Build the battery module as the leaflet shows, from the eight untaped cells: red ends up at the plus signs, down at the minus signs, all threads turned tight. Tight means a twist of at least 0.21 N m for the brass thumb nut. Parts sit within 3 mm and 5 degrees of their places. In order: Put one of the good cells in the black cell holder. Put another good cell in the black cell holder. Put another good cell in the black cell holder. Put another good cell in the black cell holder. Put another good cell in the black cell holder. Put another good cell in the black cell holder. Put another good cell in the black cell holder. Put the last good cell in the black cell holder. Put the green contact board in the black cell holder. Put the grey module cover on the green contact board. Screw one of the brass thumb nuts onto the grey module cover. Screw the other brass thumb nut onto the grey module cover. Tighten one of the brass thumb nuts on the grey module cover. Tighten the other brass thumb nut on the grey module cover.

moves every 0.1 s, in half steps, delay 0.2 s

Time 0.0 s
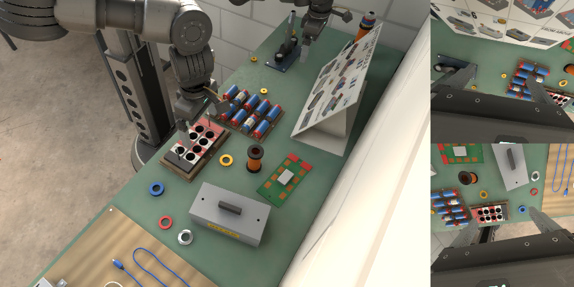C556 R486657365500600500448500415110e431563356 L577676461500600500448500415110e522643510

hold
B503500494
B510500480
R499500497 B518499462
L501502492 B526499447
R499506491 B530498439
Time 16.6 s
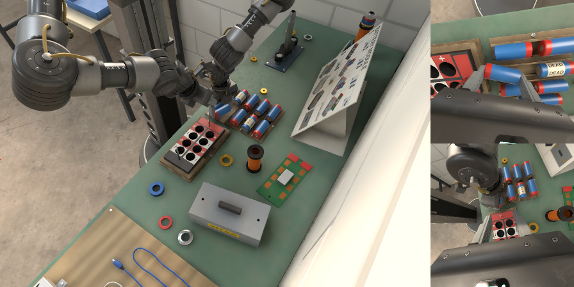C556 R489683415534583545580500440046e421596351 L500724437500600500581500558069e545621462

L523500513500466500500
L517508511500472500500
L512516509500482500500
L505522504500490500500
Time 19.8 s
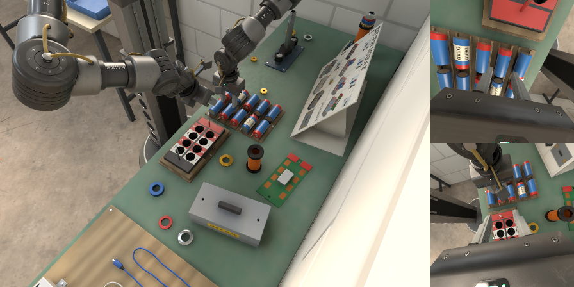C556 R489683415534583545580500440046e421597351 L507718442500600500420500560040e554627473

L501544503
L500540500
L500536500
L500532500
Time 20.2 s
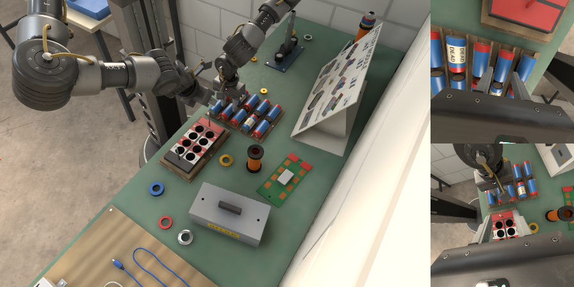C556 R489683415534583545580500440046e421597351 L507725443500600500418500558040e553630475

L500520500
hold
hold
L500500500500500500460
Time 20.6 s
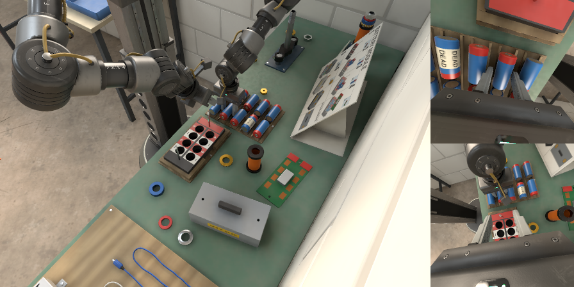C556 R489683415534583545580500440046e421597351 L507730442500600500418500558040e551633476

hold
hold
hold
hold
hold
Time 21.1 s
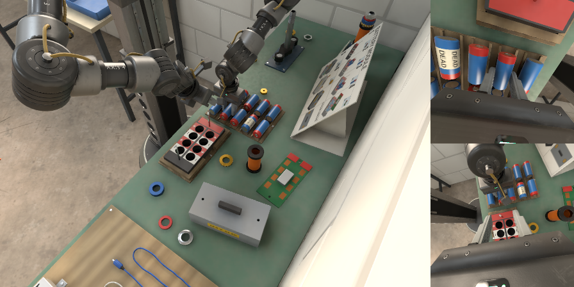C556 R489683415534583545580500440046e421597351 L507730442500600500418500558031e551633476

R508498507506500496500 L499480502
R514498514512500492500 L500458500
R519496518515500488500 L501432498497500501500e526462488
R520496520518500487500 L498416495494500504500e533448485
R519496518515502488500 L494422487485500512500e547454507
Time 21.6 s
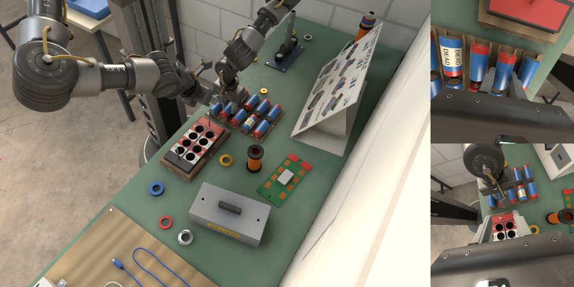C556 R491682416536580548580500441046e420598351 L507726442500600500418500558031e552632476

R514498514509502493500 L491444479476502519500e555476535
R509498510506500496500 L489458477470502523500
L489462477468502524500
L488464476468500524500
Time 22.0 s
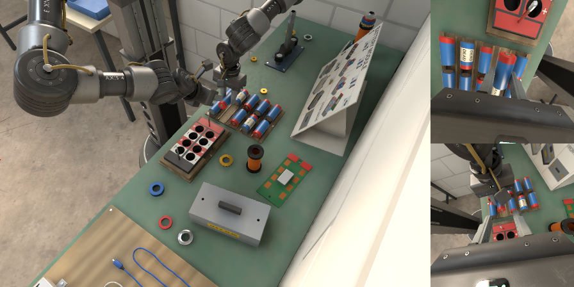C556 R494682420542572555580500440046e418602352 L506712440493599490419500558031e561624477

L488464476468502524500
L486464475468502524500
R500500500 L488462476468502524500
L489464477468500524500
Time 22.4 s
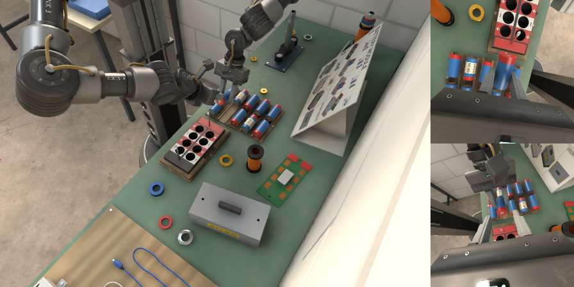C556 R495682420542571557580500440046e418603352 L504704435477592469419500559031e570625491

L491464478468500522500e515518569
L493472485474500518500
L494478487480502514500
L496488492
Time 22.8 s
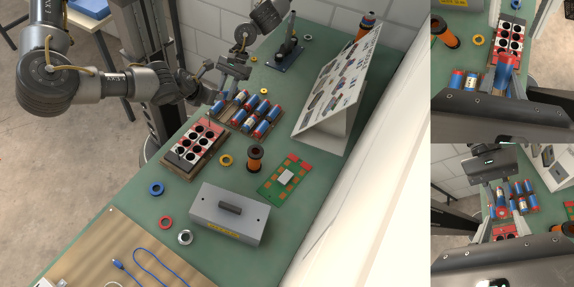C556 R495682420542571557580500440046e418603352 L501697430463579451420500560031e574629506

L500494496495500502500
hold
hold
hold
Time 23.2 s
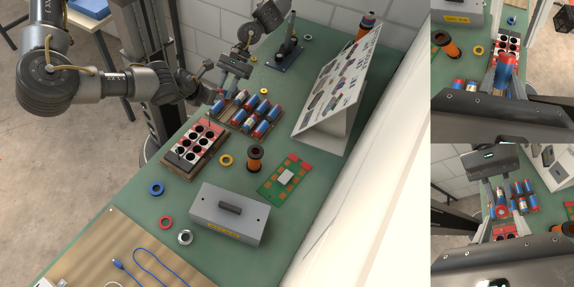C556 R495682420542571557580500440046e418603352 L501694428458571444420500560031e575630511

R509514516501500498500
R521528529
R525536535
R524532528
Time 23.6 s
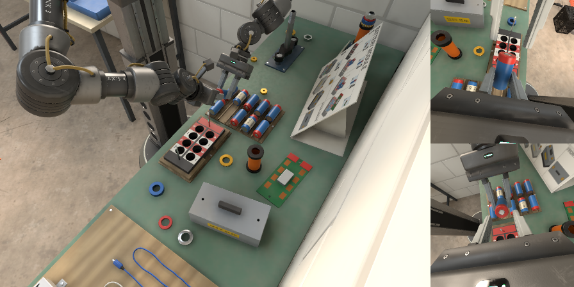C556 R495683421542571557580500440046e419604353 L501694428458571444420500560031e575631511

R513522518
hold
hold
R498500499500500500460
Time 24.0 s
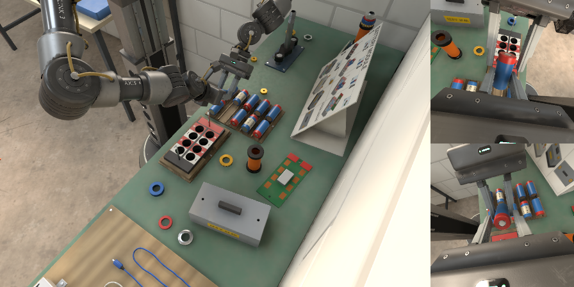C556 R500689427542570557580500441046e424610356 L501694428458571444420500560031e575631511

R500500500500500500460
R502500501500500500460
R501500503500500500468
L499500502500500500510
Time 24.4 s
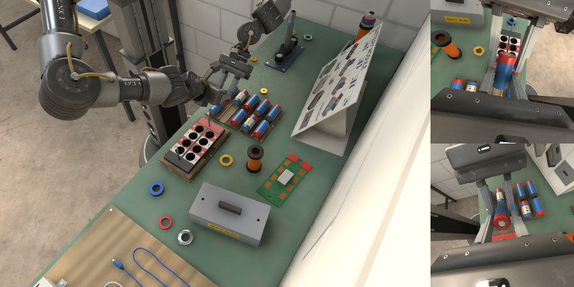C556 R499689427542570557580500440032e424610356 L501694428458571444420500560031e575631511

L497500501500500500509
hold
hold
R499496497 L503496503
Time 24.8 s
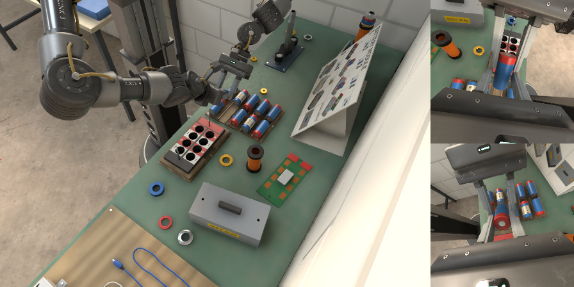C556 R500689427542570557580500440031e425610356 L501694429458571444420500560041e575631511

R490486488497500501500 L513480518
R481476478494500504500 L525466531503500499500
R474482479488500510500 L531484531514500492500
R473494488479500516500e524462492 L531518520523500483500
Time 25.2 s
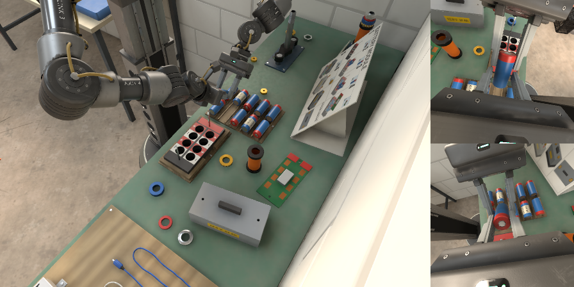C556 R499689426542571557580500440031e424610356 L501693430458571444420500560040e576630512

R472504490473500520500e546460498 L527544508530500477500
R473506488470500523500 L523554500533500474500
R470506489470500523500 L524558498535500475500
R468506488470500523500 L521558501535500475500
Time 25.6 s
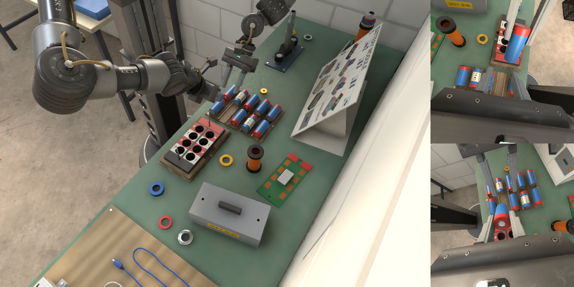C556 R493687423535581546580500440031e427602354 L507694435465582454420500560040e578624508

R467506490469500525500 L521558501533500474500e456486407
R467504490469500525500 L521554501533500474500
R470502489468500522500 L523554502532500476500
R471506487470500523500 L521550501532500478500
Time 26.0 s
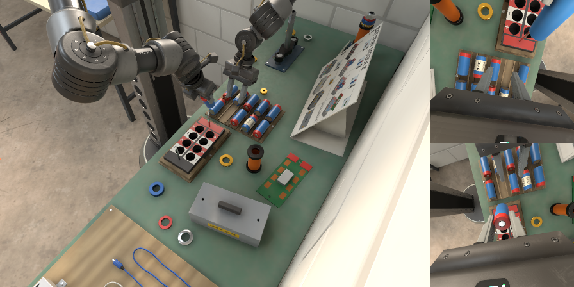C556 R487688420521594528580500440031e440595356 L512706434481595475420500560040e572621489

R472526490473500522500 L517540500525500479500
R476550491476500519500 L512526502518500485500
R482576496485498512500e537550537 L506514502510500491500
R494588498 L502506501
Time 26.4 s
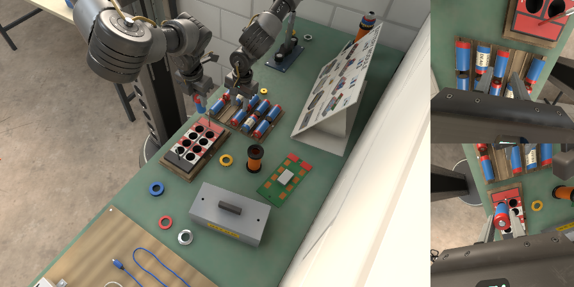C556 R481690418505600507580500440031e456591363 L516716434496600495420500560040e560621475

R498578499497500501500
R500556500
R501528503
R499512502
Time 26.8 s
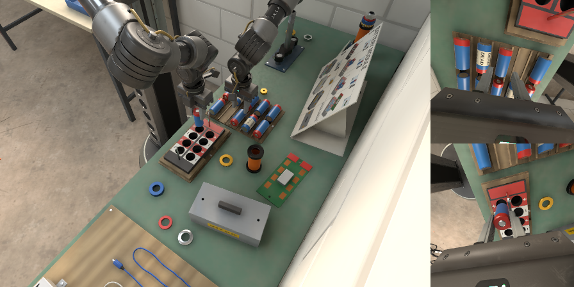C556 R479707417500600500580500440031e460603369 L517718435500600500420500560040e557622472

hold
hold
hold
R499510504 L499516502
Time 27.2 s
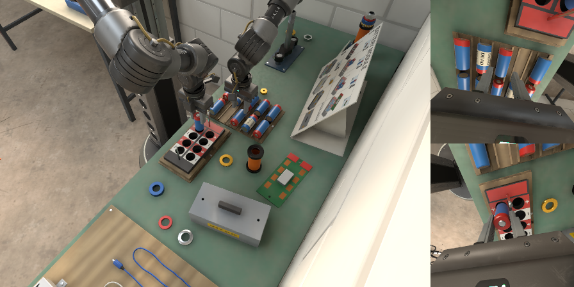C556 R479711417500600500580500440031e459606370 L517718435500600500420500560040e557622472

R498520506 L499534502502498501500
R498526506 L499542504
R501526503501500498500e486528503 L497540501
R501534503e477540504 L500536500498500499500
